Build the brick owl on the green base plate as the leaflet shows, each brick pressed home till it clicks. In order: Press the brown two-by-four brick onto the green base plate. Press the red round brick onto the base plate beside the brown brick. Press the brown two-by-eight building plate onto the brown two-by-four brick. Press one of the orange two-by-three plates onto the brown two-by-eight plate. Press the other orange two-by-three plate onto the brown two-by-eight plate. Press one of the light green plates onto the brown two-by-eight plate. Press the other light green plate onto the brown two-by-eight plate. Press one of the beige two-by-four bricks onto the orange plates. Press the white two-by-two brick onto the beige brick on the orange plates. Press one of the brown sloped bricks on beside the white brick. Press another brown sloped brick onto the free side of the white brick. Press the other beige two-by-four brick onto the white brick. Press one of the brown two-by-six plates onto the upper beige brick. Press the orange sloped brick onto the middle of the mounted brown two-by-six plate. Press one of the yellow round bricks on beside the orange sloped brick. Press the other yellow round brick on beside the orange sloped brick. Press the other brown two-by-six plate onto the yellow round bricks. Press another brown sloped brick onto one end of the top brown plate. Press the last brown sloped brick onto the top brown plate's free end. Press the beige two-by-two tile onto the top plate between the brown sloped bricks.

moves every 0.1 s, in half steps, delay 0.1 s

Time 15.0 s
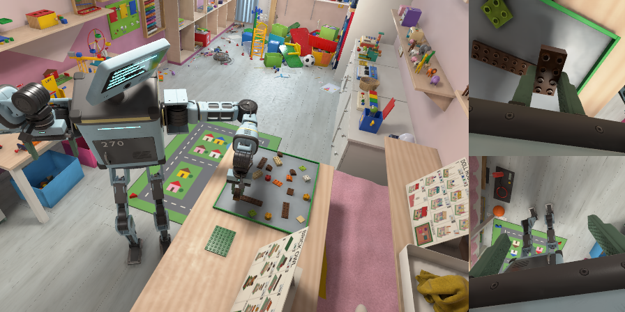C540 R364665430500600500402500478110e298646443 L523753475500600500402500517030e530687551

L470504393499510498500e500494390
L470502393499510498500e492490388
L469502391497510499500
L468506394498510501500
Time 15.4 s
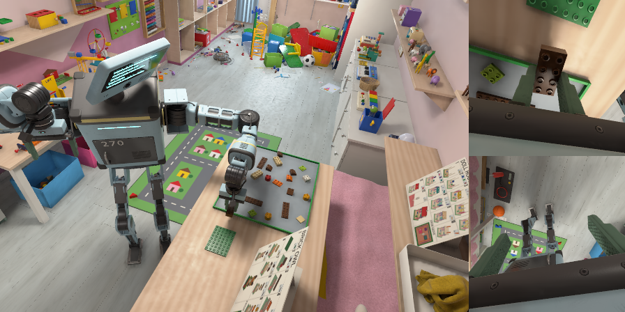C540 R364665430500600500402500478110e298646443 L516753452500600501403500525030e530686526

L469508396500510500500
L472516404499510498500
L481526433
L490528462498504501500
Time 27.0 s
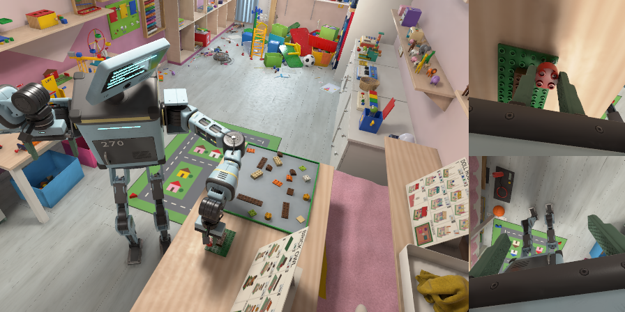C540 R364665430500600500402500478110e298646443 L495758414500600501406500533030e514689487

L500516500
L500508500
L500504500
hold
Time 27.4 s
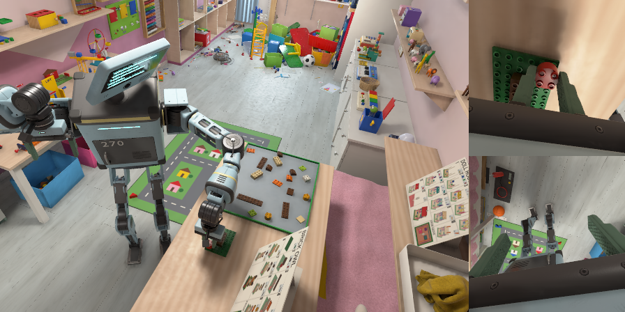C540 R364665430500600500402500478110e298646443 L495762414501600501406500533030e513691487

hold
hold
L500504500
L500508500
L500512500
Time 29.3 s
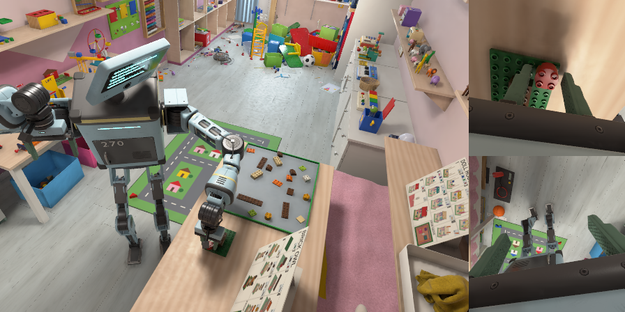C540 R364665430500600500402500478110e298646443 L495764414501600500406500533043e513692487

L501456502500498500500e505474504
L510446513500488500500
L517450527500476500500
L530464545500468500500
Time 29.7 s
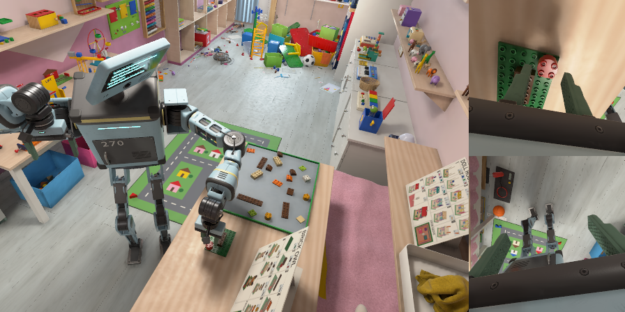C540 R364665430500600500402500478110e298646443 L496756415501600500404501530043e515687488

L538476557500464500500
L541490562500464500500
L540496560500464500500
L537498557501464502500
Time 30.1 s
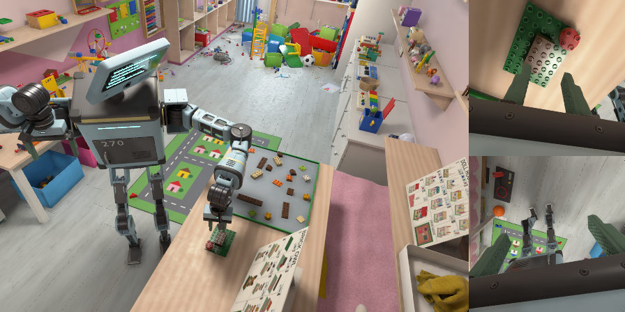C540 R364665430500600500402500478110e298646443 L503750426501600500400501504043e522685500

L536498556501462502500
L536500556500462500500
L536500556500464500500
L536500556502464499500
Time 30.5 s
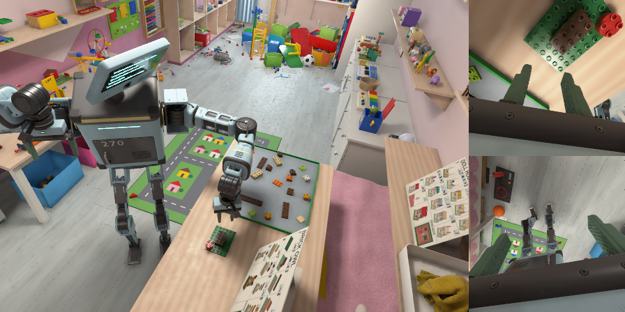C540 R364665430500600500402500478110e298646443 L511750439500600500403500477043e527685513

L536498553502462499500
L535498551500464500500
L536498553500464500500
L535500554500464500500
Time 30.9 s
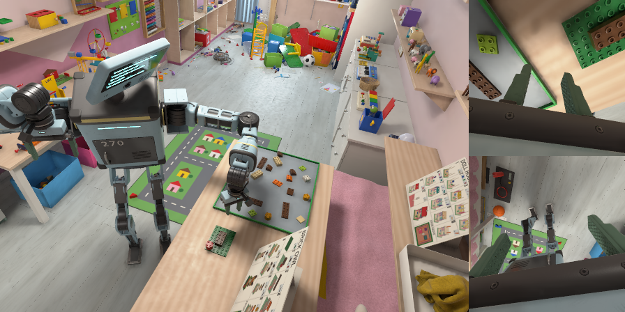C540 R364665430500600500402500478110e298646443 L519750450500600500413500451043e530686526

L535500554500464500500
L537498555500462500500
L538498556500462500500
L538500559502464499500
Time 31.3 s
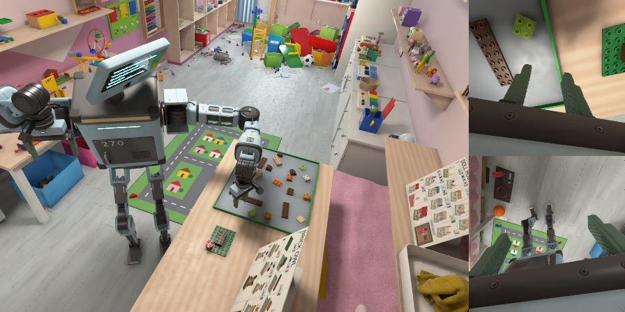C540 R364665430500600500402500478110e298646443 L527749462500600500430500429043e531686539

L539500563502464499500
L542504563500464500500
L540512560500466500500
L529520543500476500500
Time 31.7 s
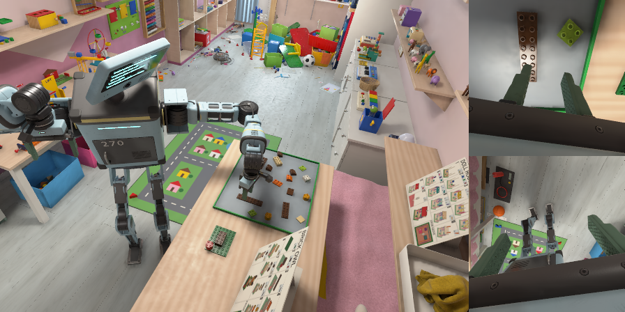C540 R364665430500600500402500478110e298646443 L536750475500600500452500412043e530686552

L516526525500484500500
L508518510
hold
hold
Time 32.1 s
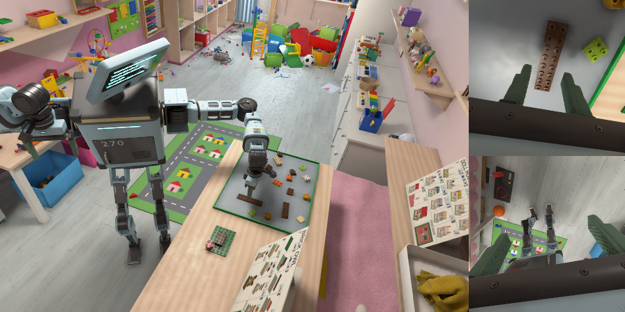C540 R364665430500600500402500478110e298646443 L541754482500600500464500407043e529686557

hold
L498516497
L497534495500498500500
L498542497
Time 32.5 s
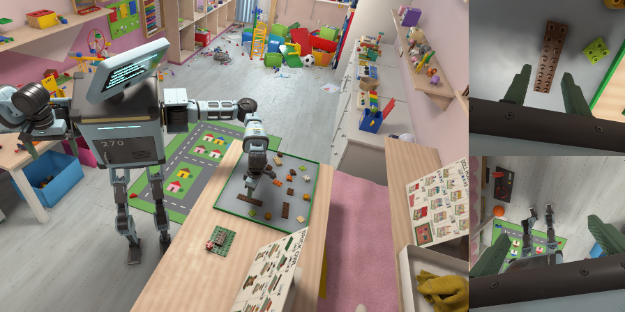C540 R364665430500600500402500478110e298646443 L540756481500600500464500407043e529686556

L499542498
L500536500
L500528500
L500518500
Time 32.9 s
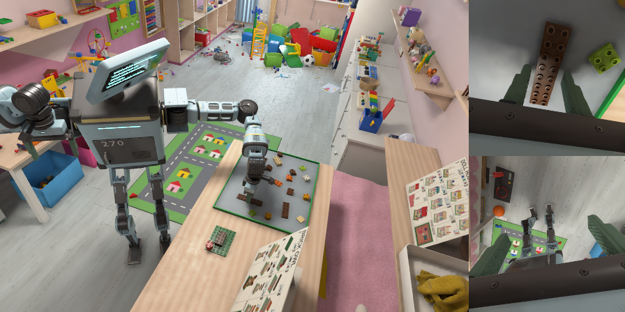C540 R364665430500600500402500478110e298646443 L540765481500600500465500406043e530687554

L500508500
hold
hold
L500500500500500500460
L500500500500500500460
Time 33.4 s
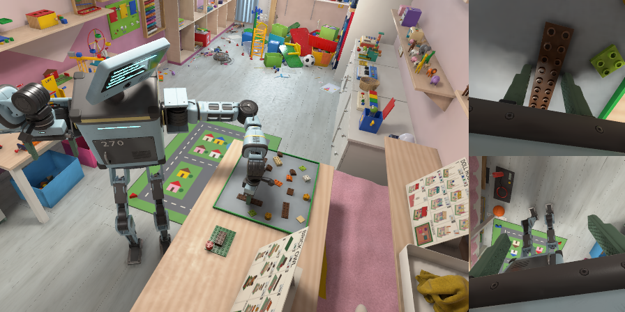C540 R364665430500600500402500478110e298646443 L540766481500600500465500406043e530687553

L500500500500500500460
hold
hold
hold
L500478500
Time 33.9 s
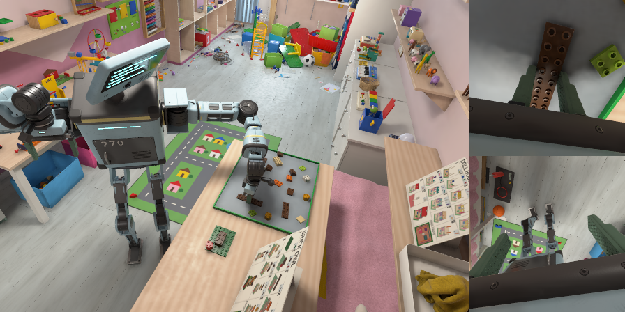C540 R364665430500600500402500478110e298646443 L540766481500600500465500406031e530687553

L499454498500502500500
L494442490500512500500
L487444477501524502500
L479460462501534502500
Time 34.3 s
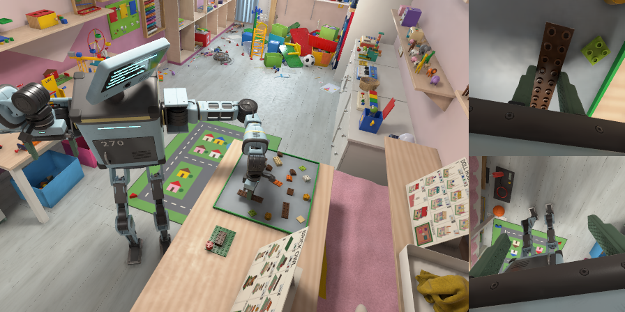C540 R364665430500600500402500478110e298646443 L539757479500600500459500409031e530686555

L473476451500538500500
L471488448500536500500
L471494448500536500500
L473500451500536500500
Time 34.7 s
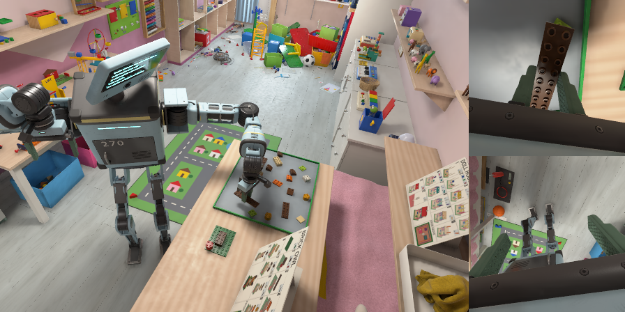C540 R364665430500600500402500478110e298646443 L533752469500600500436500423031e531686547

L474502453500536500500
L474500453500536500500
L474500453500536500500
L474500453500538500500
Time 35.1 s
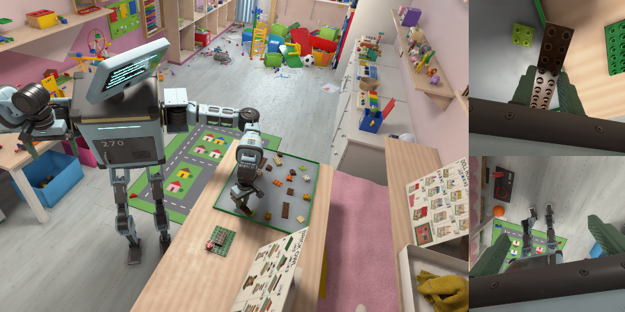C540 R364665430500600500402500478110e298646443 L527752459500600501418500443031e531687536

L474500453500538500500e496496452
L474500453498536501500
L474500453498536501500
L473502456500536500500
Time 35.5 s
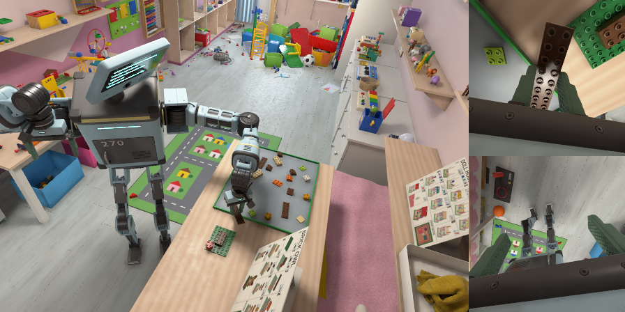C540 R364665430500600500402500478110e298646443 L522752449500600500405500468031e530687526

L473500456500536500500
L473500451500538500500
L473500451500538500500
L472500449500536500500
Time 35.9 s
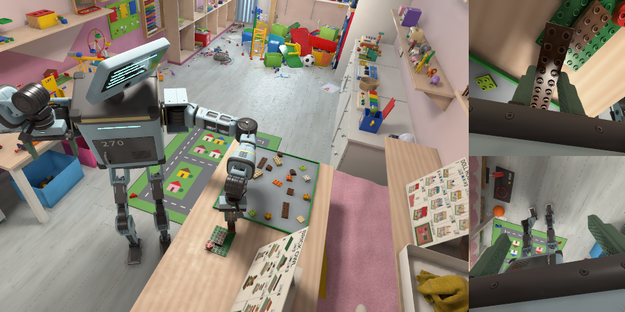C540 R364665430500600500402500478110e298646443 L515752438500600501400500496031e528688515

L471502448497536499500
L470508446497536499500
L472514449500534500500
L480520463500526500500e480502456
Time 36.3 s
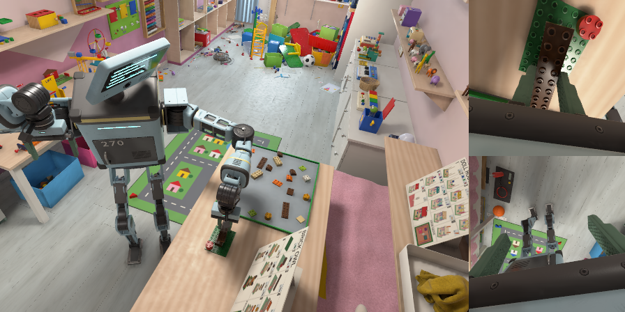C540 R364665430500600500402500478110e298646443 L509753427500600500403500523031e524689504

L488524479500516500500
L495516491
hold
hold
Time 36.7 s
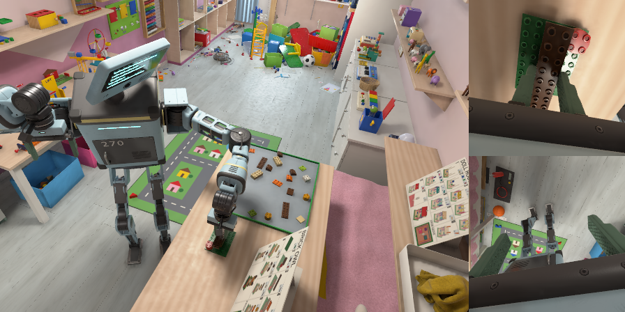C540 R364665430500600500402500478110e298646443 L506757423500600500406500533031e521690498

hold
L500508500
L500514500
L500512500
L501506502
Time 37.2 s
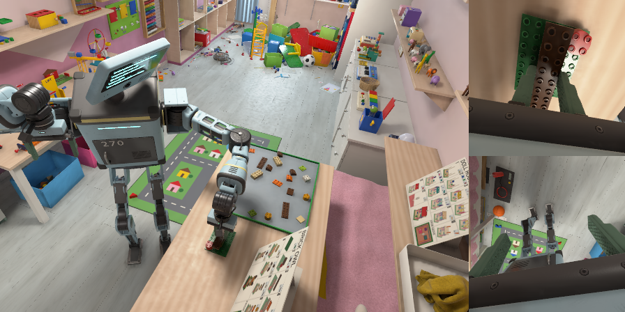C540 R364665430500600500402500478110e298646443 L506758423500600500406500533031e520691498

L500504500
L500502500
hold
hold
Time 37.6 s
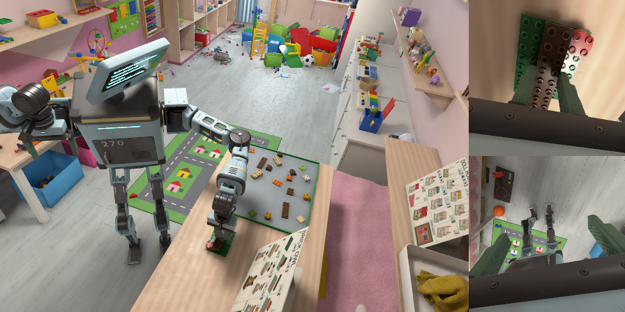C540 R364665430500600500402500478110e298646443 L506759423500600500406500533031e520691497

hold
L501500502
L501502502
L501504502
L500504500
hold
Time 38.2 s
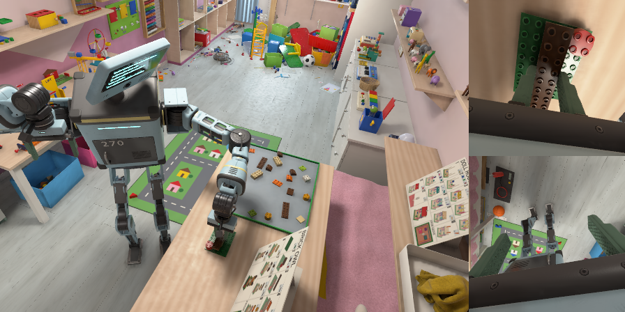C540 R364665430500600500402500478110e298646443 L507760423500600500406500533031e520691498

L499502498
L500502496
L499510498
L498520501
L499530503
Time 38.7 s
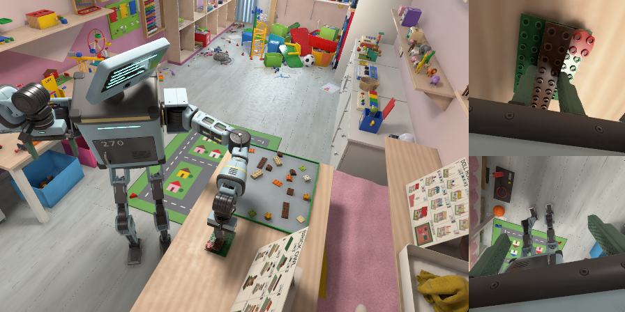C540 R364665430500600500402500478110e298646443 L507760423500600500406500533031e520692497

L499536503
L499534503
hold
hold
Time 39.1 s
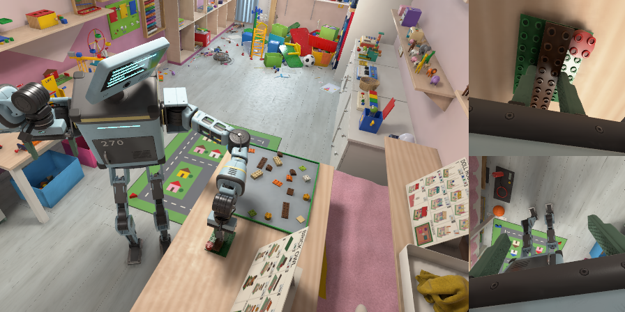C540 R364665431500600500402500478110e298646443 L507761423501600499406501533031e520692497

L499516503
L499502503503502501513
L499500503
hold
hold
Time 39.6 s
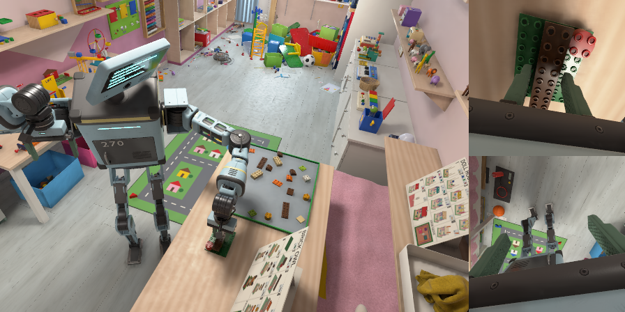C540 R364666430500600500402500478110e298646443 L507761423500600500406500534044e520693497

L498494501
L500478500
L502460503500498500511
L507450521
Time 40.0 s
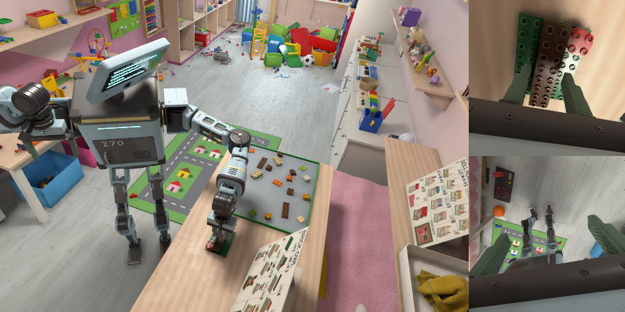C540 R364665430500600500402500478110e298646443 L506759423500600500406500534044e520692498

L511454544500498500500
L517468571e531480568
L522484593500498500500e533484589
L526494604501496502500
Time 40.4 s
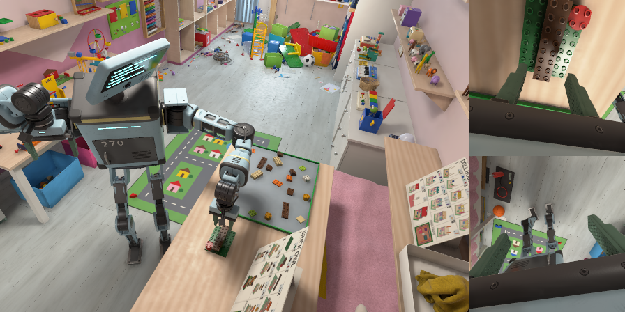C540 R364665430500600500402500478110e298646443 L509750432501600500405501532055e525688507

L524498605501496502500
L524502605501496502500
L526500604500496500500
L526500604502496499500
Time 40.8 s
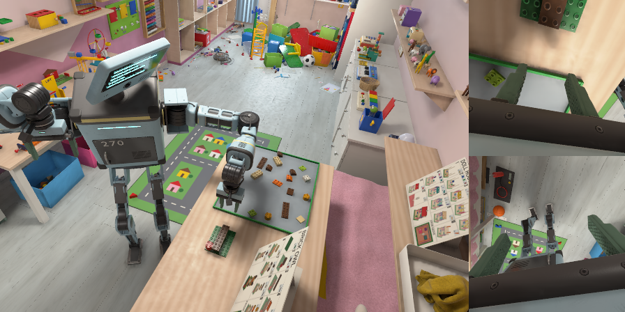C540 R364665430500600500402500478110e298646443 L514749454500600499404500530055e531687530

L525500607503496501500
L524500605501496502500
L526500604500496500500
L526500604500496500500e470498606
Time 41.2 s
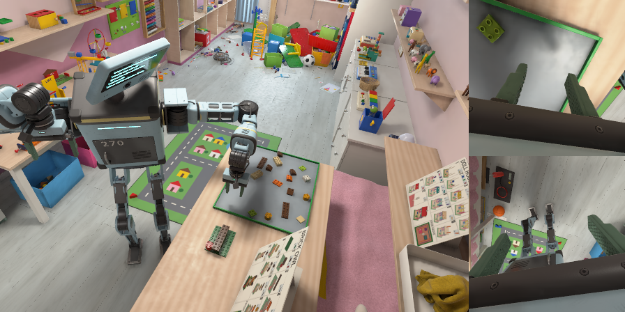C540 R364665430500600500402500478110e298646443 L520749477500600500404500527055e530685553

L526500604501496502500e462500601
L525500603501496502500e455498600
L525500603502496499500e449492597
L526500604502494499500e441494592
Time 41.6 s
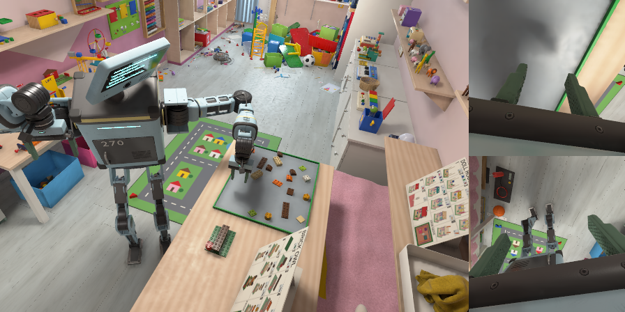C540 R364665430500600500402500478110e297646443 L526749500500600500403500524055e522685576

L526498604e438494585
L526500604500496500500e434494578
L525500603500496500500e431492573
L526500604501496502500e433492560
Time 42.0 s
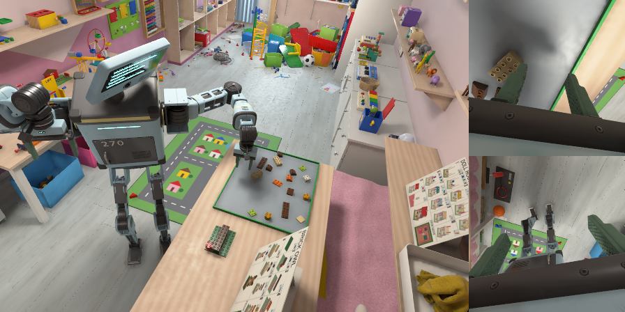C540 R364665430500600500402500478110e298646443 L532749522500600500402501521055e509683595

L526498604500496500500e432492554
L526500604502496499500e435494548
L526500604502496499500e441496538
L528500604500496500500e445496533
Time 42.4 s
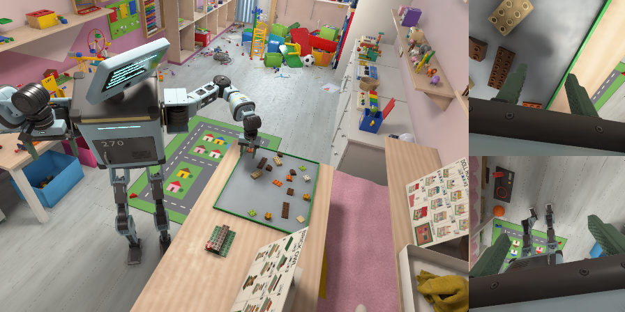C540 R364665430500600500402500478110e298646443 L538749545500600500402500518055e494682608

L526500600500496500500e454476524
L518504582e477424504
L514508563502498499500e496394484
L513506552e505408476
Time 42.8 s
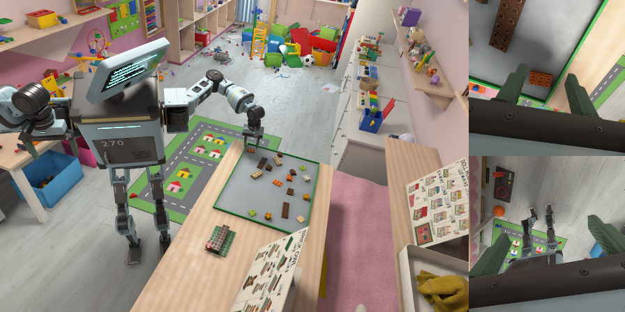C540 R364665430500600500402500478110e298646443 L543750566500600500401500516055e485674612

L512512546500498500500e505444481
L508520535500498500500
L504524520500498500500
L502514508
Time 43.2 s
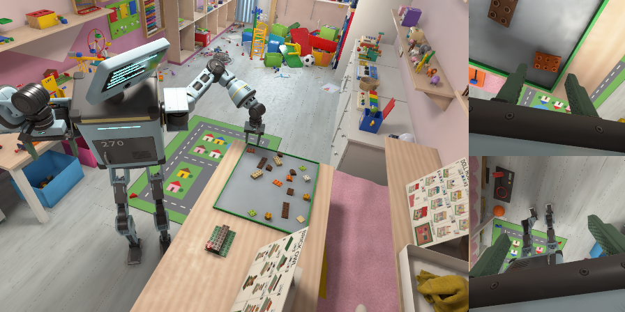C540 R364665430500600500402500478110e298646443 L546752576500600500401500514055e486662609

L501504502
hold
hold
L497516499500500500460
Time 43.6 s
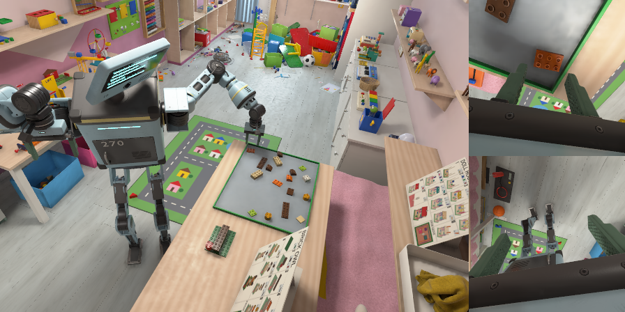C540 R364665430500600500402500478110e298646443 L546754577500600500401500514055e486663609

L497532499500500500460e513500495
L497524499500500500460e512496493
L498512501500500500462e506496494
L498522501e513496490
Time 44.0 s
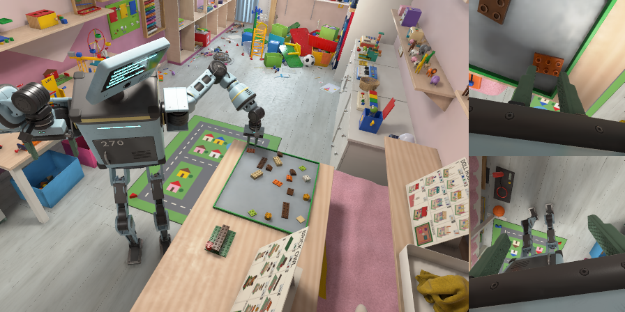C540 R364665430500600500402500478110e297646443 L546758577500600500401500514024e488663608

L500536500e525494484
L500532500e525492484
L501522502e517494486
L503510498
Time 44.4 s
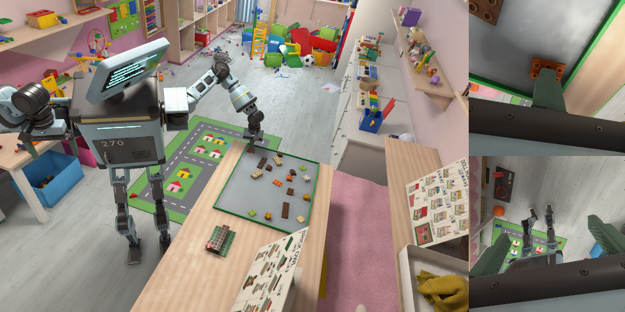C540 R364665430500600500402500478110e297646443 L546764577500600500401500514000e492662606

L507506496
L511506491
L515506489
L513506490
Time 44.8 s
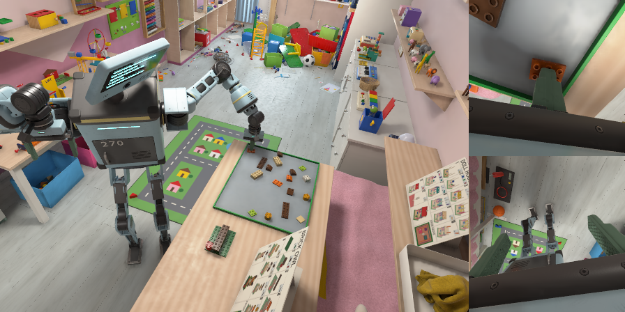C540 R364665430500600500402500478110e298646443 L547765576500600500401500514000e493661604

L510506492
L506500494
L504492495
L502474499
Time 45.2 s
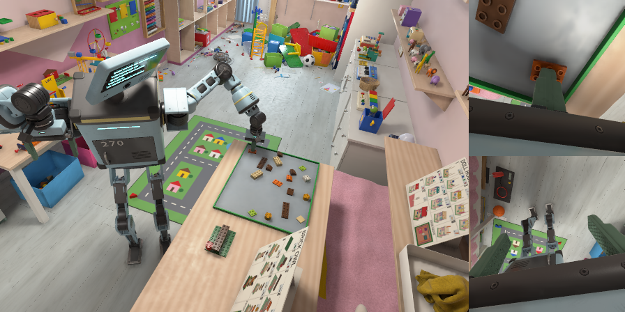C540 R364665430500600500402500478110e298646443 L548765575500600500401500514000e495662603

L500458500500500500540
L498460501500500500540
L500474500500500500540
L500480500500500500540
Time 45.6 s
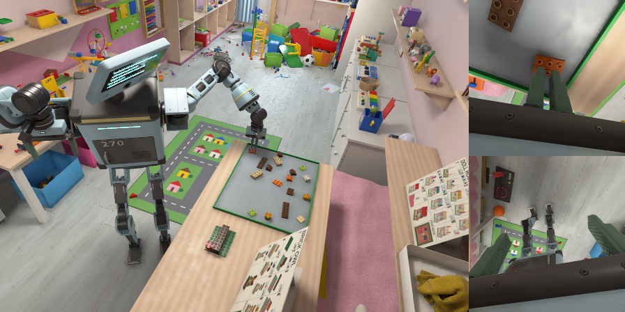C540 R364665430500600500402500478110e298646443 L548758574500600500401500514016e492659604

L502482499500500500529
L500490500
L500496500
hold
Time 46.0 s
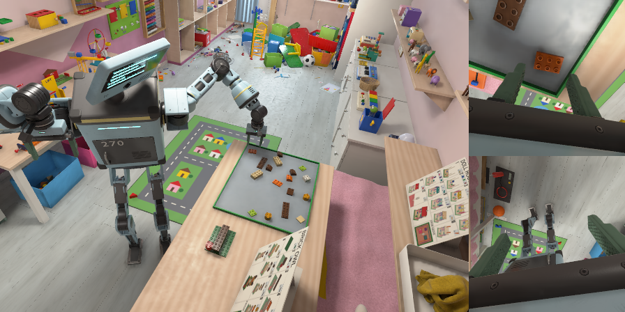C540 R364665430500600500402500478110e298646443 L549754574500600500401500514059e491657604

hold
L499518503
L497536504
L497544504
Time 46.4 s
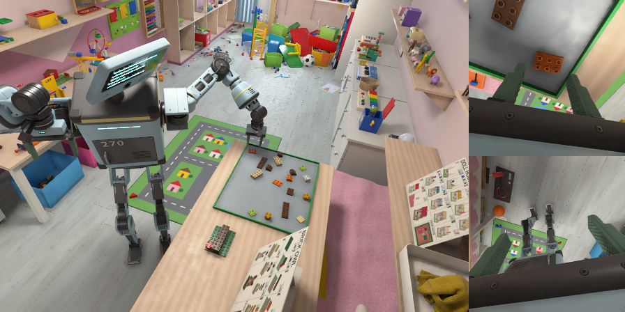C540 R364665430500600500402500478110e298646443 L548757575500600500401500514059e491657604

L499542503
L500536500
L500528500
L500518500
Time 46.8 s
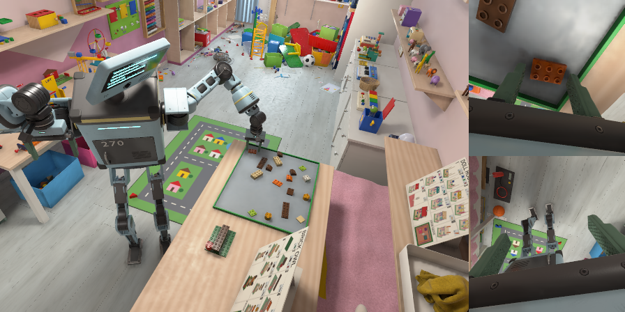C540 R364665430500600500402500478110e298646443 L548765575500600500401500514059e495661603

L500508500
hold
L500502500
L500500500500500500460
L500500500500500500460
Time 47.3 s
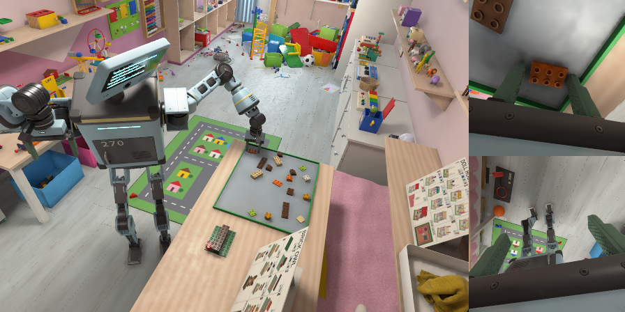C540 R364665430500600500402500478110e298646443 L548767575500600500401500514059e496663603

L500500500500500500460
L500500500500500500460
L500500500500500500490
L500500500500500500490
L500500500500500500490
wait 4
L500476500
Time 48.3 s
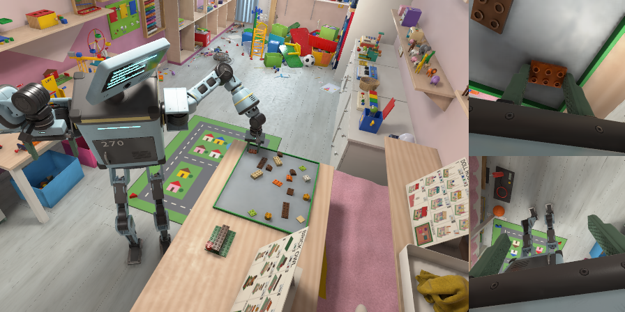C540 R364665430500600500402500478110e298646443 L548767575500600500401500514047e496663603

L499450498
L496440484
L490444466
L483460436501502502500e501478490
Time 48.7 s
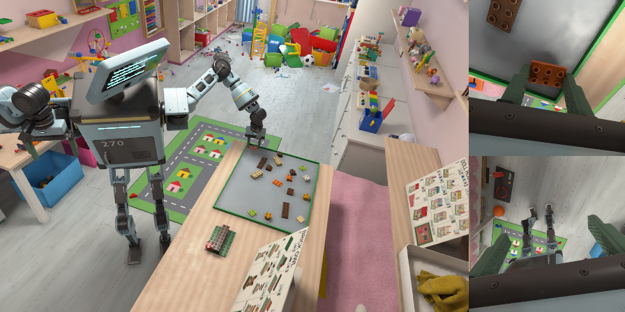C540 R364665430500600500402500478110e298646443 L548757573500600500401500514047e493658603

L474476409501504502500
L472490392500504500500
L471498390500504500500
L470500389498504501500
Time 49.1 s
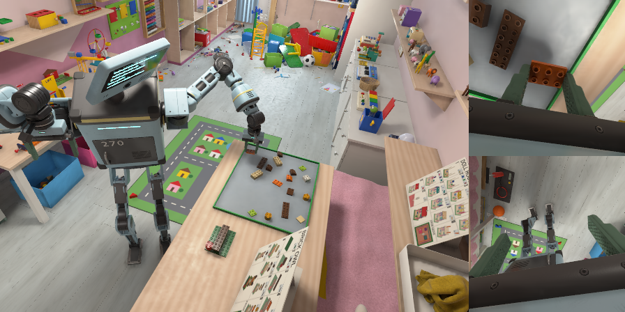C540 R364665430500600500402500478110e298646443 L542752553500600501401500516047e496654599

L469500391498504501500
L469498391500504500500e552518457
L471498390500506500500e554528454
L470500389e558534447
